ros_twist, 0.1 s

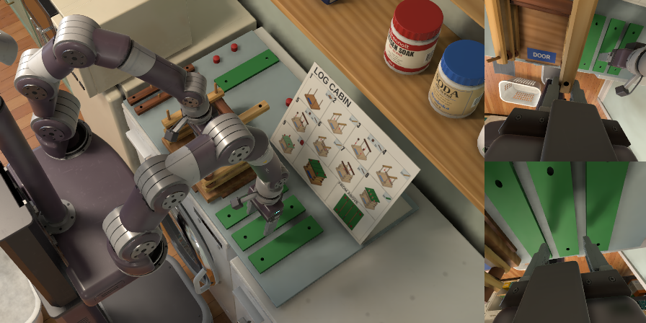R 389 -208 70, -17 0 -99, 1 -100 0, 68. L 348 -25 272, 6 -3 -100, 1 -100 3, 25. Base. Camera -53 -846 1694, 27 43 -86, 82 -57 -3

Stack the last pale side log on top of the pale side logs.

right_twist: {linear: {x: 0.000, y: 0.000, z: 0.000}, angular: {x: 0.00, y: 0.00, z: 0.00}}
right_gripper: {position: 0.068}
left_twist: {linear: {x: -0.026, y: -0.009, z: -0.137}, angular: {x: 0.10, y: 0.10, z: 0.01}}
left_gripper: {position: 0.000}
cmd_vel: {linear: {x: 0.000, y: 0.000}, angular: {z: 0.00}}
